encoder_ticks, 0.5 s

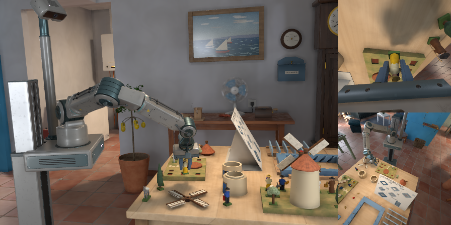R joints -125 -71 -124 89 -36 55 90, 586 -108 878, -3 43 -90, -100 -8 0, 26. Torso joints 593. Base. Camera 479 -1531 1347, 3 99 -15, 100 -4 -4
629,1242,639,3060,1637,2670,3067,26,593,0,0,2048

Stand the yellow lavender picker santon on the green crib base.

568,1219,684,3044,1555,2865,2755,1,593,0,0,2048
